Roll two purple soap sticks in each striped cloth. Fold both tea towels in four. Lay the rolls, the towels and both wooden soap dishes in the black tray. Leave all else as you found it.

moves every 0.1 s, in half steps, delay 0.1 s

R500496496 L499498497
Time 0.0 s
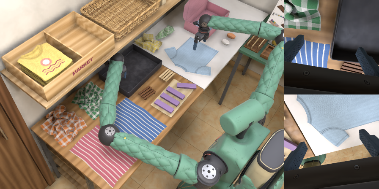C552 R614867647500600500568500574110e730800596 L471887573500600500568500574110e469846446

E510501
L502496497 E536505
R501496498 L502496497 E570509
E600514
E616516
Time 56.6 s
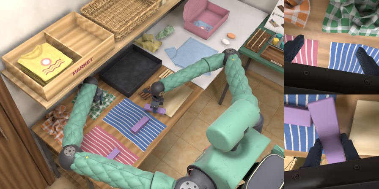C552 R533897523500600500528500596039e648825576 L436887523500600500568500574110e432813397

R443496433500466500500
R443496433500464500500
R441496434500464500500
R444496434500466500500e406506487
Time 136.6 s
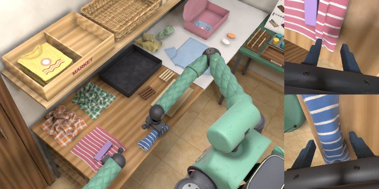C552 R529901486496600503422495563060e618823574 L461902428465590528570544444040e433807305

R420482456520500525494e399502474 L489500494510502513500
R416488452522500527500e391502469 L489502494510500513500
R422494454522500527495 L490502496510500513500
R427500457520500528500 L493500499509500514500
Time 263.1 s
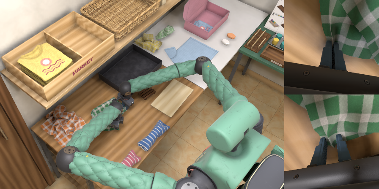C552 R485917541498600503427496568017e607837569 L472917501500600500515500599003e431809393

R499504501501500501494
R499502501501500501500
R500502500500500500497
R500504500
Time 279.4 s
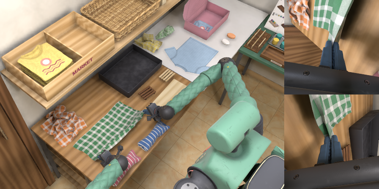C552 R516897521442567546448426542002e645841573 L451897440442567546552574458003e432814309

hold
hold
hold
R493492504491500489500 L494492506497500494500
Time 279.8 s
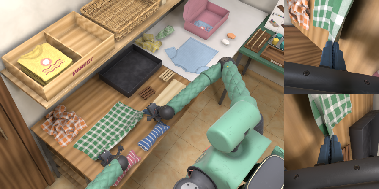C552 R516897521442567546448426542002e645840573 L451897440442567546552574458003e432814310

R485486510484498479500 L489488509493498490500
R478482514478498473500 L483486512491498489500
R478486514477498472500 L482486513490498487500
R478488514478498473500 L482486513490498487500
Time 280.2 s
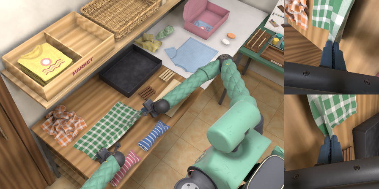C552 R512895524452579538437439549002e642835574 L448896442446573542557569455003e431811310

R478488514478498473500 L482486513491498489500
R475490517478498471500 L482488516491498489500
R473490519478498471500 L479490516491498489500
R473494522480500472500e449480501 L478492517491498489500e490480530
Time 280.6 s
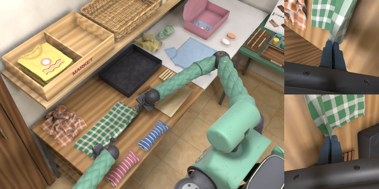C552 R507894527469592524426461555002e634830575 L444894445452580537564560452003e430807312

R472494523480500475500e446482498 L476494519491498489500
R471494524478498473500 L475492520491500489500
R472494523478498473500 L475494520490500487500
R472496523480498472500 L475496520491498489500
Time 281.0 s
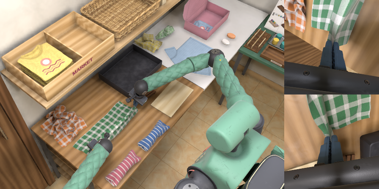C552 R500893532487599509421484559002e625826575 L438893449459586531569552449003e429804316

R471498522481500473500 L475498520493498490500
R469502523481500473500 L473502522493498490500
R469508526481500473500 L472506523493500490500
R469512526480498475500 L472512523494500492500
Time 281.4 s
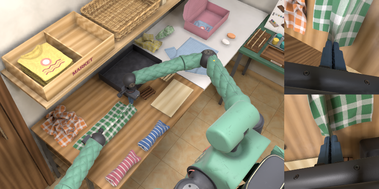C552 R494894536507600496420508559002e613825573 L432894453465590526573543447003e428802321

R471516524481498476500 L473514522493500493500e491498541
R472518523483500475500 L475516520493498493500e491496544
R473518522483500475500 L476516522494498492500
R475518520484500479500 L475518520496500493500
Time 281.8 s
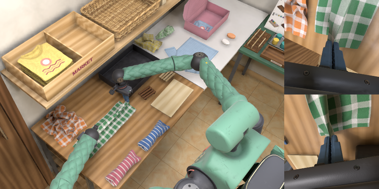C552 R487898542525595482423530556002e600828569 L426898457470593521576537446003e427801327

R473518519488500483500 L473516522497500494500
R472518520491500486500 L475518520496500496500
R473520522491500486500e425518463 L475520520496500496500
R478522520490500487500e427518463 L476522519496500496500
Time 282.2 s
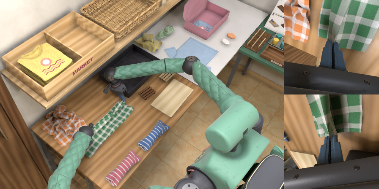C552 R481902546536589474428545552002e588831564 L420902462474595519577532445003e426802333

R483524514490500487500e432522461 L480520514496500496500
R489522509491500489500e440520464 L489522509497500494500
R496520504493500490500e449522467 L496520504497500494500
R501520501496500493500 L503520500496500493500
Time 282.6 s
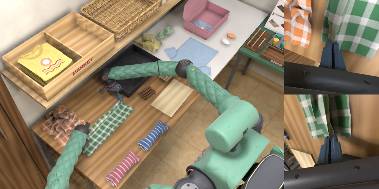C552 R477907548544584468432555549002e578834558 L416907465478596516578527444003e425804338

R507524498497500494500 L506520500491500492500
R508522497499498496500 L507522498493500490500
R508520497497500497500 L508518497493500490500
R506512497499500499500 L507510496
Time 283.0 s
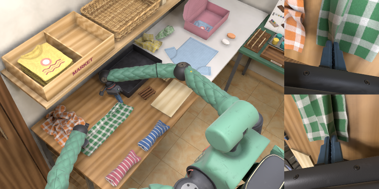C552 R478912548548581466434558547002e576837556 L417912464484598512580520443003e425806341

L504502499
hold
hold
hold
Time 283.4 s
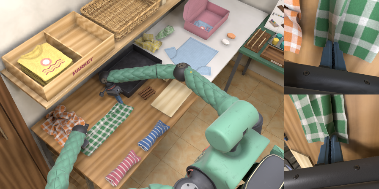C552 R478913548548581466434559547002e575838556 L417913464486598511580518443003e425807342

hold
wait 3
R503494500500500500510 L500498500497500497510
R501492501500500500518 L499498501496500496522
R501490501 L500500503494500494500
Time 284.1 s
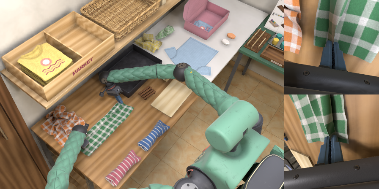C552 R478913548548581466434559547002e575838556 L417913464486599510580517443003e425807342

R501490501500500500520 L500498503494500494513e498500531
R501490501 L499498501496500496500
R501490501 L499496501497500494500
hold
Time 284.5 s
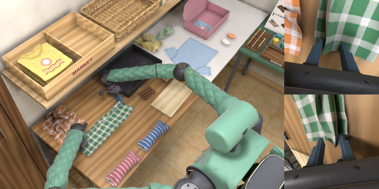C552 R477912549548581466434559547030e575838556 L416914465490599507581512442036e425806345

hold
hold
L501496501
hold
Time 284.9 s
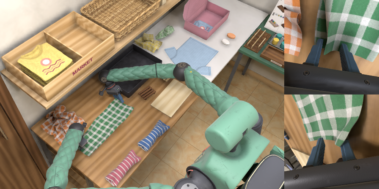C552 R477911549548581466434559547030e575837556 L416914465492599506581510442036e425806345

hold
R494490506501500504500 L501486501497500497500
R483480514506500511500e477488489 L500470503494500494500
R478472517510500515500e484478493 L499456504491502492500
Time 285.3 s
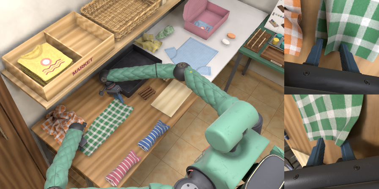C552 R477911549547581466434558548030e575837556 L416914465493600505581509442036e425806346

R482468516512502517500 L501456501491502489500
R490470510514502520500 L504460499493500490500
R494466506516500524500 L506462497
R497464503517500525500 L510464496
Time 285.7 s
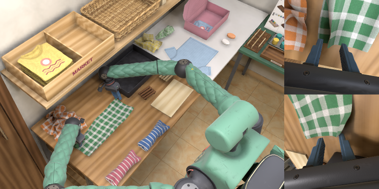C552 R473906552537589473428546552030e578832558 L415906465500600500581500441036e424803347

R500462503517500525500 L511468491
R501470501513500518500 L510476493
R503484500507500510500
hold
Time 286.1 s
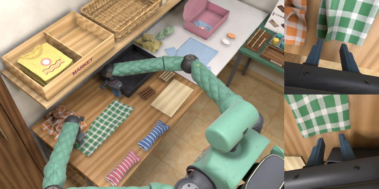C552 R472899553522596484422527556030e586827564 L417900464500600500581500441036e425800345

hold
R500498500
hold
hold
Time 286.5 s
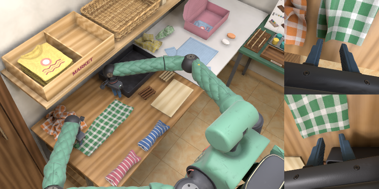C552 R472899553521597484422526557030e587827564 L417900464500600500581500441036e425801345

L504494499
hold
hold
R506496500 L503498500500498500500
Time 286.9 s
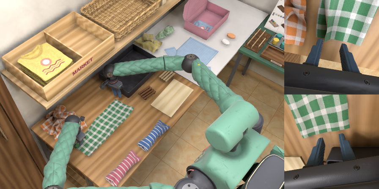C552 R472899553521597484422526557030e587827564 L417899464500600500581500441036e425800345

R514490500504500507500 L506498500500486500500
R525484500507500513500 L507496498499474501500
R534480500510500515500e541490518 L510496498500466503500
R535482501511500514500 L510496498501464501504
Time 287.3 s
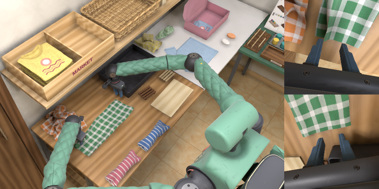C552 R475897553516598488421520557030e591827566 L418900464500600499587500451036e425801345

R537482500511502514500 L508498497500464500500e499504521
R538486498510502515500 L506500497500464500506
R540486499510500515500 L507500498500466500500
R542490499510500513500 L508500497500466500500
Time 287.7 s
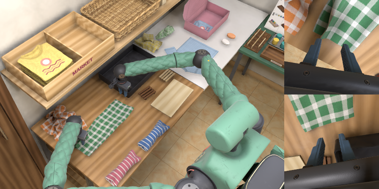C552 R482894553505600496420506559030e603823571 L419900464499600500597500475042e425800345

R547490498506500508500 L510498498500466500500
R551490497 L508500500500464500500
R552492495 L508500500500464500500e499504521
R555492495 L507500498500466500500
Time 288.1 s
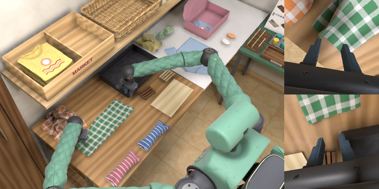C552 R491893552500600500419500559030e615823574 L420901463500600500600500500042e425801344

R558494495 L508500497500466500500
R561492495 L508502497500464500500
R559494494e540498505 L510500498500464500500
R562492494e542494505 L510502498500464500500
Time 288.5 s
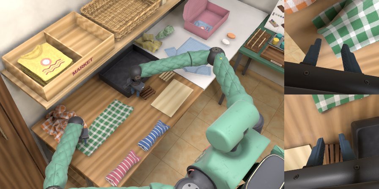C552 R502892551500600500419500559030e625822575 L421901463500600500597500525042e425801344

R562494494 L507502498500466500500
R565494494 L507504498500464500500
R566496492 L507504498500464500500e499506521
R566496492 L507504498500466500500
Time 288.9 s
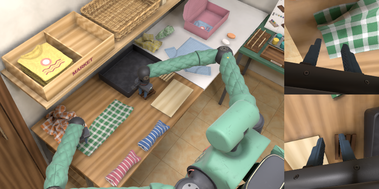C552 R515891550500600500419500559030e637821577 L423903463500600500587500549042e425802344

R569496492 L507504498500466500500
R571498491500502500507 L507506498500464500500
R573496491 L507510498500464500500
R575498489500502500512 L507512498500466500500
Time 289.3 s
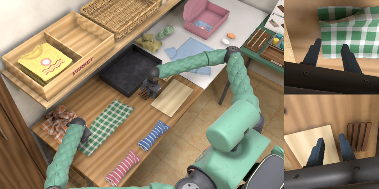C552 R529891548499600500420500560030e650820576 L424904463500600500573500569042e425802345

R578496489e559492494 L506514497500466500500e496510521
R575498489 L504514499500468500500
R547496492 L503506500500480500500
R518498496 L501502499500492500500
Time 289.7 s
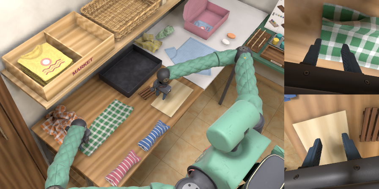C552 R544891547499600500420499560042e665818575 L425907463501600499555500584042e425803345

R501498499
hold
hold
hold
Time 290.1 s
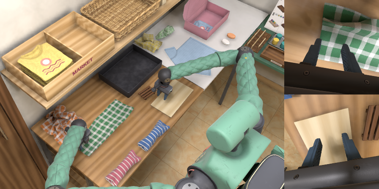C552 R545891547500600500420500560042e667818574 L425908463501600499554500584042e425804346

hold
R501496496 L500498497
L500498497
hold
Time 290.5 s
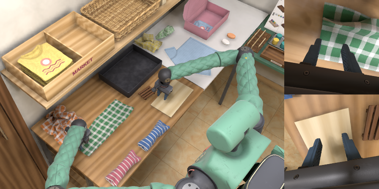C552 R545891546500600500420500560042e667818574 L425908463501600499554500584042e425804346

hold
L500512497
L501526496501502501500
L501536496
L503532497501502501500
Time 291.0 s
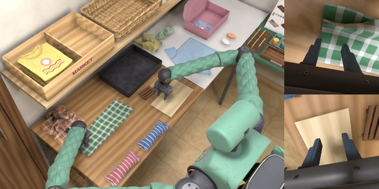C552 R545891546500600500420500560042e667818574 L425911463500600500554500584042e425805346

L503520497
hold
hold
hold
L501498499
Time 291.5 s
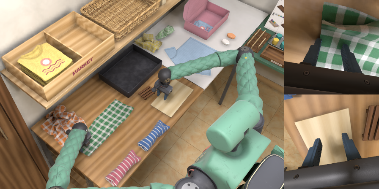C552 R545891546500600500420500560042e667818574 L425915462500600500555500584042e425808346

L500502497
L500504497
L501504499
L501504499
L501504499
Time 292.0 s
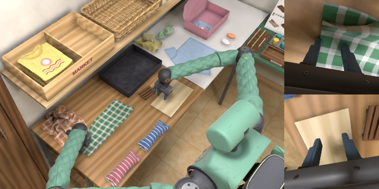C552 R545891546500600500420500560042e667818574 L425916462500600500555500584042e424808346

L501504499500500500493
L501506499
hold
L501504499
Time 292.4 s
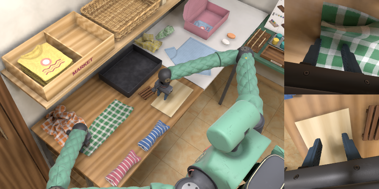C552 R545891546499600500420500560042e667818574 L425917463500600500555500584037e424809347

L501504499500500500495
hold
L503504497500500500494
L504504499
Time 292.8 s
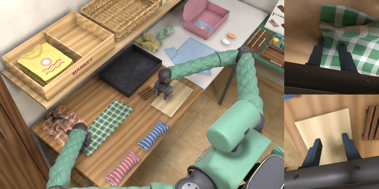C552 R545891546500600500420500560042e667818574 L425917463499600500555500584031e424809347

L504504499500500500494
hold
L503504497501500499494
L503504500
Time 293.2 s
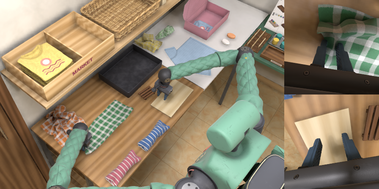C552 R545891546500600500420500560042e667818574 L425917463499600500555501584021e424809347

L503504500500500500495
hold
L504504499500500500496
hold
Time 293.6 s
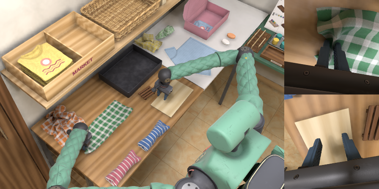C552 R545891546500600500420500560042e667818574 L425917463499600500555500584011e424809348

hold
L503504497
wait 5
L501504499
hold
hold
L503504497
